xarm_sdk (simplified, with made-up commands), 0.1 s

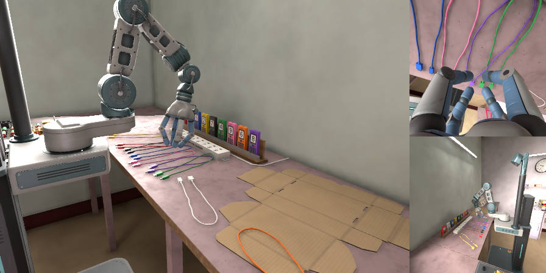R 406 -55 91, -31 -8 -95, -32 -93 18, 32, tips 0 -26 158, 25 0 157, 0 25 157, -25 0 157. Base. Camera -41 -921 416, 54 79 -30, 83 -56 1
arm.set_servo_cartesian([406.4, -54.7, 90.9, 169.2, 15.3, -21.8])
arm.set_gripper_position(168)
arm.move_thumb(0.0, -25.6, 157.6)
arm.move_index(25.3, 0.0, 157.4)
arm.move_middle(0.0, 25.1, 157.5)
arm.move_ring(-24.9, 0.0, 157.5)
base.move(0.0, 0.0, 0.0)

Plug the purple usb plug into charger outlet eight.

arm.set_servo_cartesian([379.7, -51.0, 94.0, 165.3, 16.9, -26.4])
arm.set_gripper_position(167)
arm.move_thumb(0.0, -25.0, 157.8)
arm.move_index(25.8, 0.0, 157.3)
arm.move_middle(0.0, 25.1, 157.4)
arm.move_ring(-25.1, 0.0, 157.4)
